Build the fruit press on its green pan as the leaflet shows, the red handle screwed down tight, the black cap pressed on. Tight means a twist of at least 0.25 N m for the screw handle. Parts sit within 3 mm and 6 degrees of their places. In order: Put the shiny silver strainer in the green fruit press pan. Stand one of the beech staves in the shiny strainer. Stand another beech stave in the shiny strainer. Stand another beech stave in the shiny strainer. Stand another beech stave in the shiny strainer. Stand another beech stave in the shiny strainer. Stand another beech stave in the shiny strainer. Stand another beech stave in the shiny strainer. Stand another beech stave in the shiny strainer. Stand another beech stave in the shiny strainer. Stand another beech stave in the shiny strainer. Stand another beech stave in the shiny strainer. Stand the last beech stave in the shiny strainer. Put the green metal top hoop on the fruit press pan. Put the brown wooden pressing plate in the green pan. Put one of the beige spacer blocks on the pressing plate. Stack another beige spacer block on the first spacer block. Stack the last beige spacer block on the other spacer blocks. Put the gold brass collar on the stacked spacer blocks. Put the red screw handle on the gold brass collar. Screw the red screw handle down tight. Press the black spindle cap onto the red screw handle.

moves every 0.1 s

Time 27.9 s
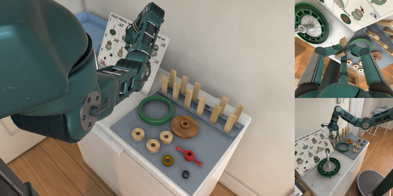C545 R487644451495600504585506447009t500485652i509505652m489507652e489607378

R442514506501479501500
R444515504501480501500i495497497m508494495
R451517502501483501500
R461520501500487500500
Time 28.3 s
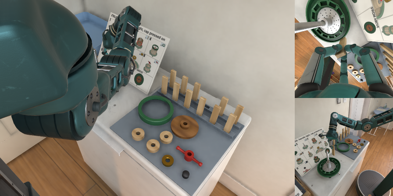C545 R464651452493600504596507474009t500485652i510506652m489507652e478606381

R476519500500492500500
R488515499501496501500
R495510499501498501500m508494495
R498506499m508494495
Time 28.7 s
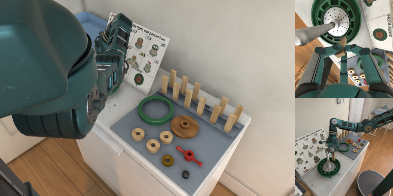C545 R457658452493600504598508482009t500485652i510506652m489507652e474606381

Rm508494495
Rm508494495
Rm508494495
Rm508494495
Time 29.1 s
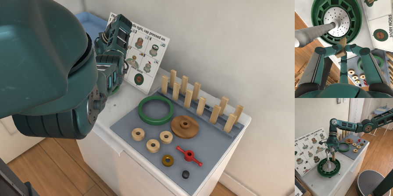C545 R456658452493600504598508482009t500485652i510506652m489507652e474606381

R501501500m508494495
R502505500500501500500m508494495
R502509500500502500500m508494495
R502512500i495498497m508494495
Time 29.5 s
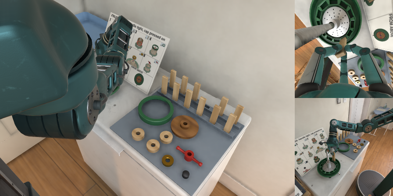C545 R457660452493600504598508481009t500485652i510506652m489507652e474606381

R501512501i495498497m508494495
R500511501i495498497m508494495
R500510501i495498498m508494496
R500507500i495498498m508494496
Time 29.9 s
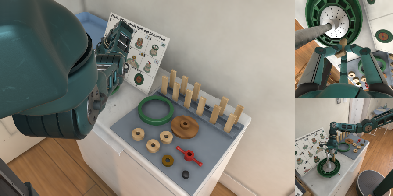C545 R457665453493600504598508481009t500485652i510506651m489507652e475605381

R500503501i495498498m508494496
R500501500i494498497m508494495
Ri495498497m508494495
Ri495498497m508494495
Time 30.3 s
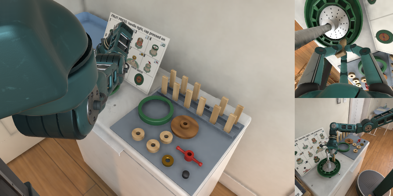C545 R457666453493600504598508481009t500485652i510506652m489507652e475605381

Ri495498498m508494496
Rt500505498i496498499m506495497
R500500500t500502499i499499499m502498499
Rt500499500i501500500m499500500
R500499500t500499500i501501500
R500497500t500498500i502501500m499501500
R500489500t500498500i502501500m498501500
R500481500
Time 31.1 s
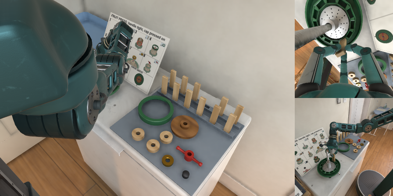C545 R457664453493600504598508481014t500482653i512507652m487508653e475606381

R502478500t500495500i506504500m495503500
R504481501500498499500m495503500
R511484501501494498500i506503501
R519486501502490497500
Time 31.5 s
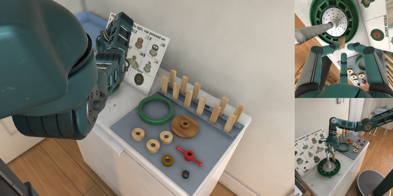C545 R459656453494600505599506485026t500478653i517510652m482511652e475604382

R531491500503485495500
R542496498504480493500
R552502496505476491500
R558506496506473490500
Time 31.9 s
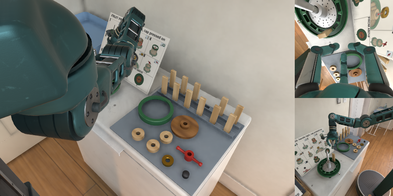C545 R476654453502599510599497512027t500478653i519511653m481511653e482598384

R561508495507471489500
R562508493507470489500
R562508492506470489500
R561507491506470490500
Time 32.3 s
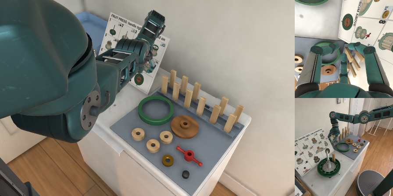C545 R503658451510597523584480551027t500478653i519511653m481511653e493593383

R561504489506469490500
R561502486505469490500
R560500482503469490500
R558498478502469491500
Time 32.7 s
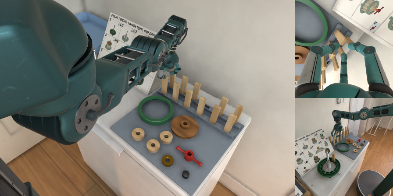C545 R529659445509593535549465580027t500478653i519511653m481511653e504590380

R555497472499470493500
R553498467497471494500
R550497463496471494500
R548498460495472494500
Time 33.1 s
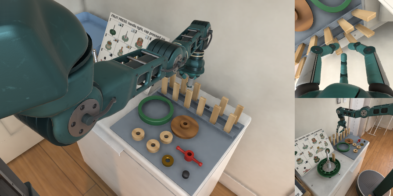C545 R552658432502594535508465593027t500478653i519511653m481511653e515591374

R546498459495472495500
R545497458495472495500
R544497456495472494500
R542497455495472493500
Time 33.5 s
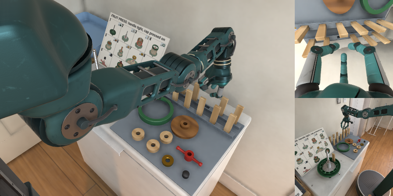C545 R571656414496596528467472590027t500478653i519511653m481511653e523596365

R540499455495473494500
R537502457495474494500
R530506463495478494500
R522510471496483495500
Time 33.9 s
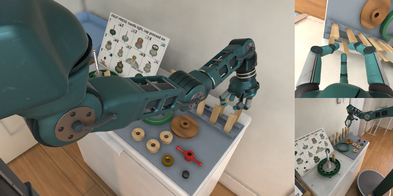C545 R587657396496598519434482573027t500478653i519511653m481511653e528604355

R513513481498489497500
R506513490499494498500
R503510495500497499500
R501506498
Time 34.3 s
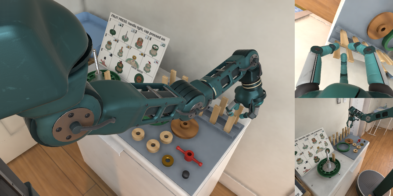C545 R591662390496598517426486565027t500478653i519511653m481511653e528608351

R500502499
hold
hold
hold
